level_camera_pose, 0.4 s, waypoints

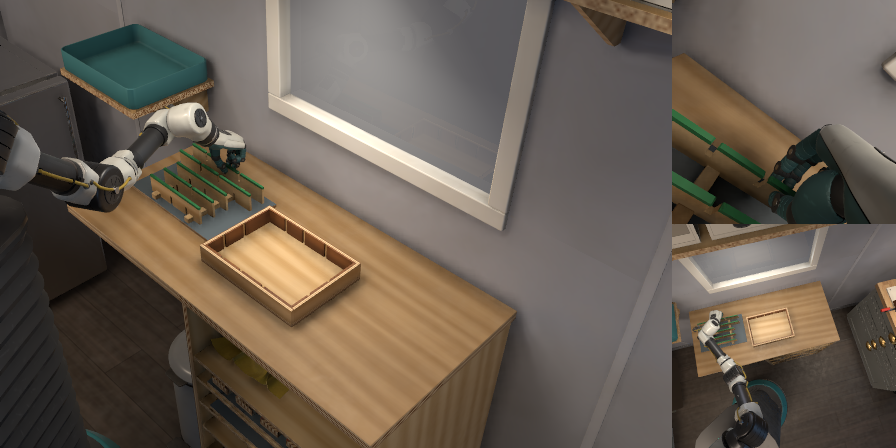R -242 1072 1584, 3 100 3, 70 -5 72, 1, tips 15 38 124, 24 54 125, 7 54 125, -10 40 64, -21 39 57. Base. Camera 1974, 2 62 79, 100 -3 0
R439768646503600503570495572001t500500500i500500500m500500500r500500500l500500500 B500500500

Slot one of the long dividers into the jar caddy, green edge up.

R439752646504600503570495572000t502514495i498493498m499493497r500500495l500500496
